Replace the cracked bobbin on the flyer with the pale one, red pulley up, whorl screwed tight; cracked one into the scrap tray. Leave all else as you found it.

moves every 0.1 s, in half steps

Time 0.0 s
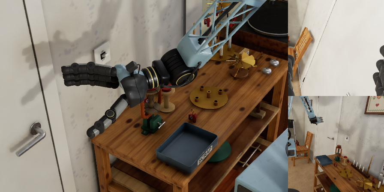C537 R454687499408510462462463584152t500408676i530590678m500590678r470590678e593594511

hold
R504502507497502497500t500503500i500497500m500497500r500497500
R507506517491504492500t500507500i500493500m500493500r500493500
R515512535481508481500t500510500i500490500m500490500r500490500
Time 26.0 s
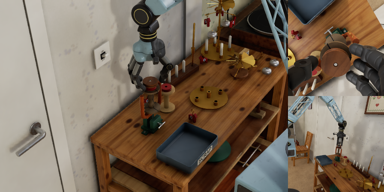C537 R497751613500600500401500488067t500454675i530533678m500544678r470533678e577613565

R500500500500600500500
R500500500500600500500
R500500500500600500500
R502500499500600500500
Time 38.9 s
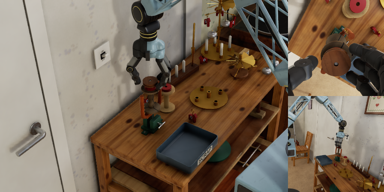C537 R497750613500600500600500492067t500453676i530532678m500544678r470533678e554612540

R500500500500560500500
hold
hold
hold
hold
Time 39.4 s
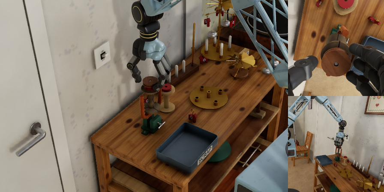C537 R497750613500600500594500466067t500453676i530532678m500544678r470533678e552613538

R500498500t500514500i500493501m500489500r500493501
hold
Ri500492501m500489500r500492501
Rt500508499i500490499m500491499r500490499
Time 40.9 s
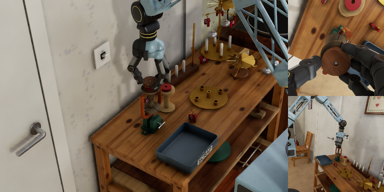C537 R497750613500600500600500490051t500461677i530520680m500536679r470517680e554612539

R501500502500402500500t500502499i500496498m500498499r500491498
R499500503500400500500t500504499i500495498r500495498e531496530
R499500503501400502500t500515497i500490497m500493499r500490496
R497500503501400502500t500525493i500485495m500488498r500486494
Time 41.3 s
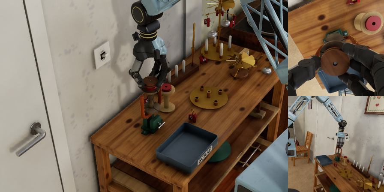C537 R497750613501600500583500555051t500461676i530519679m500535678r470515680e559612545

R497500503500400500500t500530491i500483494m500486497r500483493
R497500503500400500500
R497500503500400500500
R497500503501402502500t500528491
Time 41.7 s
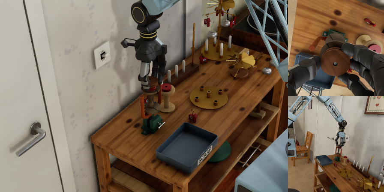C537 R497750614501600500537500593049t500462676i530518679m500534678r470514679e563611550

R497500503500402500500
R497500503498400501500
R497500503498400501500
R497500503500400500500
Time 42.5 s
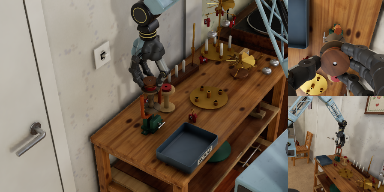C537 R496750614500600500412500547049t500461676i530518679m500534678r470514679e572612559

R499500503500400500500
R498500501500400500500
R498500501500400500500
R499500503500398500500
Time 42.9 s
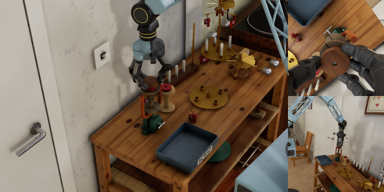C537 R496750614500600500402500479049t500461676i530518679m500534678r470514679e577613565

R499500503500396500500
R499500503499396498500
R499500503500396500500
R499500503500396500500e531516538
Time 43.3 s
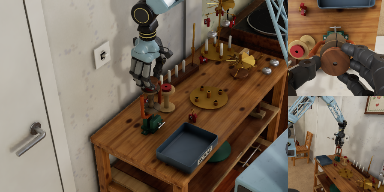C537 R496750613500600500441500419049t500462676i530518679m500534678r470514679e582616571

R501500502502396499500
R499500503502396499500
R501500502500396500500
R501500502500396500500
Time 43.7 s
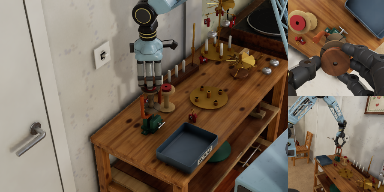C537 R496750613500600500509499400049t500462676i530519679m500534678r470514679e588619579

R501498502500396500500
R501496502502402499500e532526540
R501494502501436502500
R499494503501474502500
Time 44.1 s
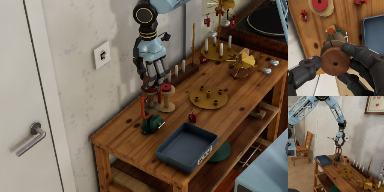C537 R497749613500600500566500425049t500462676i530519679m500534678r470514679e594624586

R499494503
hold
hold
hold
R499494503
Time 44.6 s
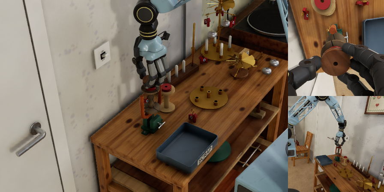C537 R497749613500600500568500426049t500462676i530519679m500535678r470514679e595624586

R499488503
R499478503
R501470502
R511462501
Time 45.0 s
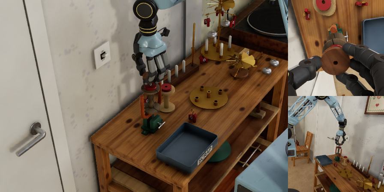C537 R497744613500600500567500426049t500462676i530520680m500534678r470510678e596622585

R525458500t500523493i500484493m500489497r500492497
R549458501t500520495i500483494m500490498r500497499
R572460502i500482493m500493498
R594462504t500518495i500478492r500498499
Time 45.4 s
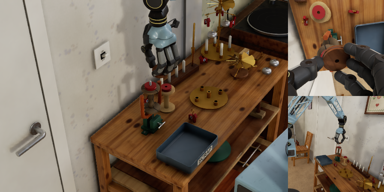C537 R507736614499600500567501426041t500465675i530523680m500530677r470508677e603616578

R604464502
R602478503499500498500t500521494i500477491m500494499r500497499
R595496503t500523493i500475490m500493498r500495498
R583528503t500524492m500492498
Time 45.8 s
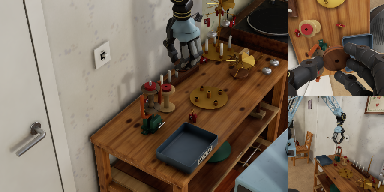C537 R527733614500600500567501426041t500466675i530523680m500530677r470508677e617609568

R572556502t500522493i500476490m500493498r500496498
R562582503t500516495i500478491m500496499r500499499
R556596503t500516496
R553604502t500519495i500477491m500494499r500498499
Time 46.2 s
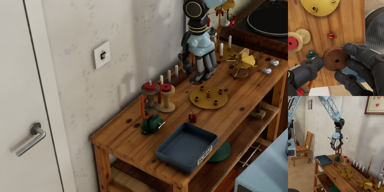C537 R538747615500600500567500426041t500466675i530523680m500530677r470508677e622610570

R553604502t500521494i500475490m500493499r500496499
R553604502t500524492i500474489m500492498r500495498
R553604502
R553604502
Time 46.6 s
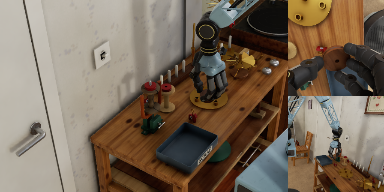C537 R550771615500600499567500426041t500466675i530523680m500530677r470508678e622617579

R552602500
R548598499
R542592501
R532580500
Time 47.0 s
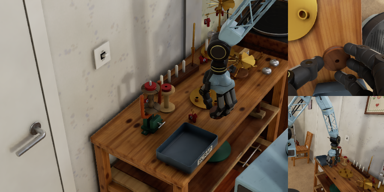C537 R560791615500600499567500426041t500466675i530523680m500530677r470508678e621625589

R521566500
R511548501
R504534501
R500522500i500473488r500497498
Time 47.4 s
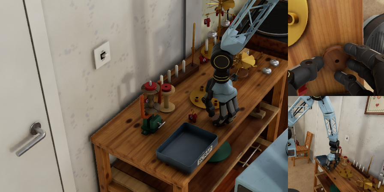C537 R562798615500600499567500426042t500465675i530522680m500530676r470507677e618630595

R500524500i500480492m500490498r500491495
R500526500
R500526500
hold
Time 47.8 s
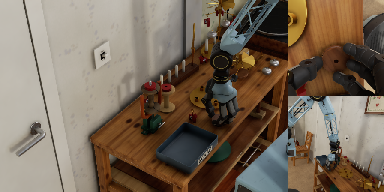C537 R562799615501600498567498426043t500464675i530521679m500530674r470505674e618631596

hold
R500520500t500520495i500485495m500493501r500496499
R500516500t500507499i500495499m500498501r500498500
R500514500t500499500i500501500m500500501r500501500
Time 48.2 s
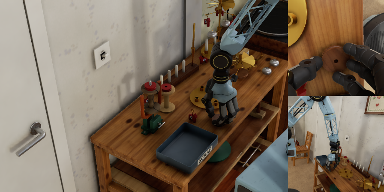C537 R562799615501600498567498426044t500463676i530522680m500530674r470504674e618631596

R499510498m500501500
R497508499i500501500m500502501
R498504501t500501499r500503501
Rt500499500i500503500m500505502r500506502
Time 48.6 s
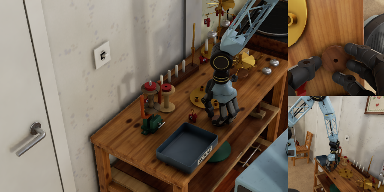C537 R562799615500600499567499426046t500461675i530524680m500530673r470504673e617631595

R499502498t500494500i500508499m500512504r500515503
R499502498t500489500i500514498m500520505r500523504
Rt500488500i500519498m500523504r500530503
Rt500490500i500516499m500513502r500524502
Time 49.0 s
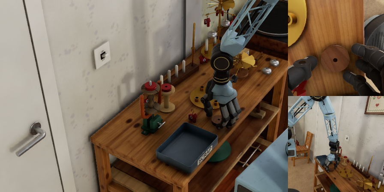C537 R562800615500600500567500426077t500451675i530540678m500551678r470531678e617631595

Rt500495501i500509500m500504501r500519501
Rt500498500m500498500r500511500
Rt500501500m500497500r500506500
Rt500502500m500497500
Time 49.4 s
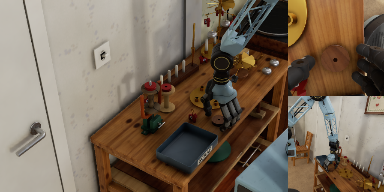C537 R562800615500600500567500426080t500448676i530545678m500551678r470544678e616630595

Rt500503500m500497500
Rt500503500m500497500
R500496500t500496500i500506500m500504500r500507500
R500490500i500507500r500508500
R498476501m500503500
R496458499502498499500r500503500
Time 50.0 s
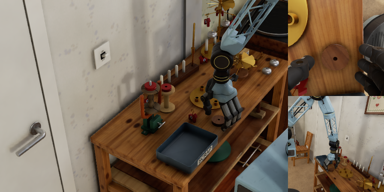C537 R562798615500600500567500426083t500446676i530551678m500553678r470552678e618629594

R489438499504496499500
R480420498505492496500e514456451
R472408498507488496500
R465398496510484493500
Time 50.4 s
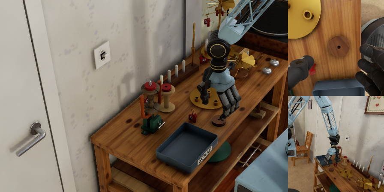C537 R558783615502600504571501430084t500446676i530552678m500553678r470552678e620620584

R458394494512482492500
R455392496512482492500
R455392498512482492500
R455392498512482492500
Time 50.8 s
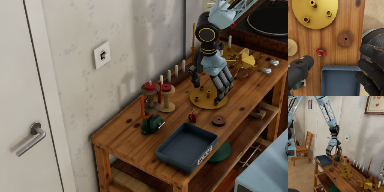C537 R550761615506599513579503439084t500446676i530552678m500553678r470552678e617609568

R450400495512480492500
R442414496512482492500
R428436498512482492500
R410462495512482492500
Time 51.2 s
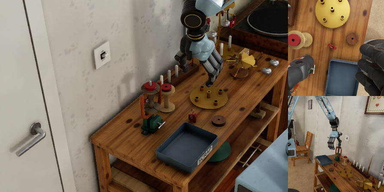C537 R539743614510597523587503450084t500446676i530552678m500553678r470552678e612603557

R398482495512482492500e456524546
R389494496512482492500e453538570
R386500497513482494500e441542565
R384502493513482494500e425538547
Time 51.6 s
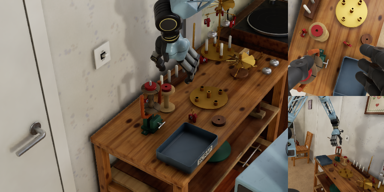C537 R517741614512594532592501462084t500445676i530552678m500553678r470552678e602610568

R394506492513482494500e421534536
R410512495511486494500e428532530
R436524497510490497500e443530525
R459534496506494498500
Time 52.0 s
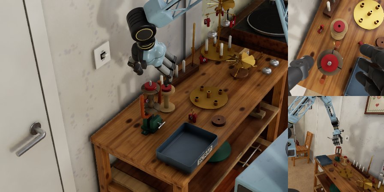C537 R500742613512591539596500470084t500445676i530552678m500553678r470552678e587617575

R480542498
R494548502501498502500
R500550500501498502500
R502544499
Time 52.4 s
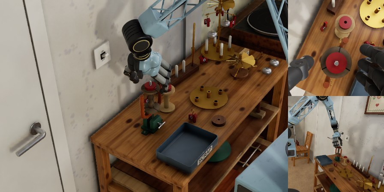C537 R496752612512591541596500473084t500445676i530552678m500553678r470552678e582621579

R500534500
R501524502
R500512500
R499504498
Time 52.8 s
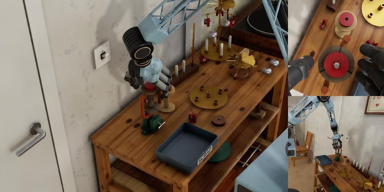C537 R496758613511591541596500473084t500445676i530552678m500553678r470552678e580624581

hold
R502500499
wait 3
Rt500504500i500497500m500497500r500496500
Rt500507500i500493500m500493500r500493500
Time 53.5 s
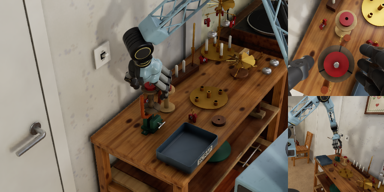C537 R496758612511591541596500473081t500447676i530551678m500551678r470551678e580624581

Rt500510500i500490500m500490500r500490500
Rt500511500i500490500m500489500r500490500
Rt500506500i500497500m500497500r500497500
Rt500515498i500494499m500493499r500493499
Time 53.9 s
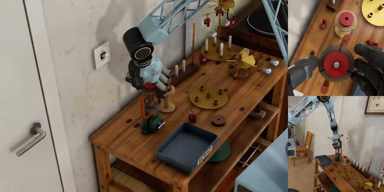C537 R496758612511591541596500473067t500455676i530542678m500545679r470542678e580624581

Rt500523494i500490498m500487497r500490498
R500500500t500525494i500489498m500485497r500489498
Rt500524494i500490498m500481497r500490498
Rt500518496i500495500m500483498r500495500
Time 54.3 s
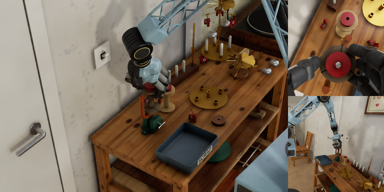C537 R496758613511591541596500473063t500459675i530530676m500546678r470531676e579624581

Rt500513498i500501501m500486499r500500501
Rt500509499i500505501m500488499r500503501
Rt500506499i500506501m500489499r500505501
R504498499t500504500i500506501m500491499r500505501
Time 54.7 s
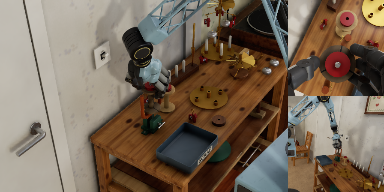C537 R496758612511591541596500473065t500458676i530534677m500546679r470534677e579624581

R504492499t500503500m500492499r500504501
R502482499m500491499r500502500
R502462499t500507499i500499500m500490499r500500499
R502446499t500510498m500489498r500498499e522478483
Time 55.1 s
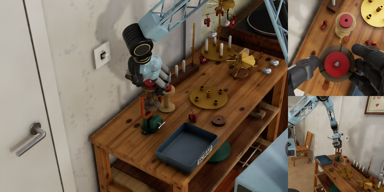C537 R496753612511591541596500473065t500456676i530536678m500545678r470536677e581622579

R502430499t500511498i500498500e526474477
R500426500
R500420500m500489499
R502420499t500509498m500491499
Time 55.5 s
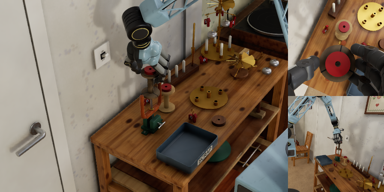C537 R496740612511591541596500473064t500458676i530535678m500546678r470535677e586616574

R503420501t500507499i500501500r500501500
R500422500t500506499
R503424495t500505499m500491499e522478472
R507428489i500501500
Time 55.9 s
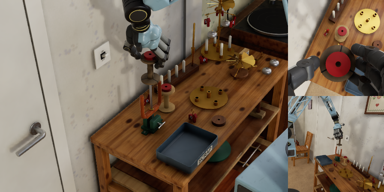C537 R497722612511591541596500473065t500458676i530536678m500546678r470536677e591610566

R522438476499498498500m500490499
R535450459499496498500m500488499
R547478445500494500500t500507499i500500499
R554510440500494500500r500499500
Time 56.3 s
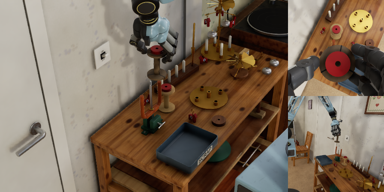C537 R503715605510591541597500475065t500458676i530536677m500546679r470536677e598603555

R551548442500494500500t500508499i500499500
R544576446499492498500m500488498
R541594451499492498500e500500500
R542600453498492501500m500489498e494506514
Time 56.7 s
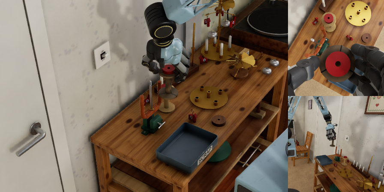C537 R513730593508590542598500481064t500458676i530535677m500546679r470535677e601600548

R542602453498494501500e488510521
R540600454500492500500t500507499m500490499r500501500e479512526
R540602454500492500500t500506499i500501500
R540600454498492501500m500491499
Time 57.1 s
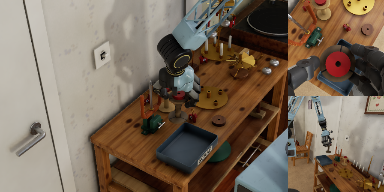C537 R520748585506590543599500486065t500458676i530535677m500546678r470535677e597603553

R537592457497494499500m500489498
R532580462499494498500
R522558472500496500500
R515538482
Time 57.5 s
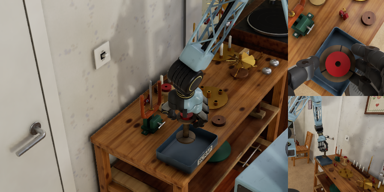C537 R527766577504590542599500490065t500458676i530536677m500546678r470536677e589607560

R508516493t500507499i500499500m500488499r500499500
Rt500508499
hold
hold
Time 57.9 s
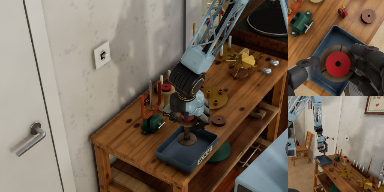C537 R528767576504591542599500490065t500458676i530535677m500546678r470535677e588608561

Rt500507499m500490499
R500506500t500506499i500501500r500501500
R500516500t500505499e492514521
R500532500m500491499e482526535
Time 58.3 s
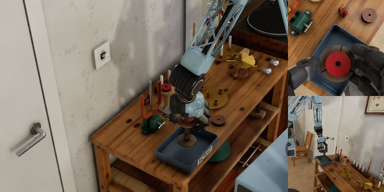C537 R528769576504591542599500490065t500458676i530536677m500546678r470536677e587609563

R500548500m500489498e469536548
R500552500t500507499m500488498
R499546498t500508499i500499500r500499500
R500532500m500488499
